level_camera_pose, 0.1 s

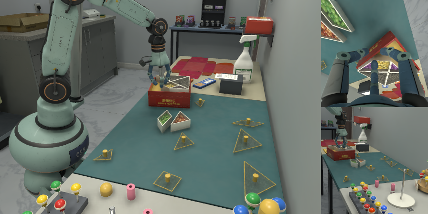R 1 403 1072, 7 100 2, -15 -1 99, 32, tips 0 -24 146, 21 12 146, -21 12 146. Base. Camera 537, 0 44 90, 100 0 0
R500601518507600502485499599032t500500500i500500500m500500500 B500500500

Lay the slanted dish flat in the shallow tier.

R500602503505600500449503586032
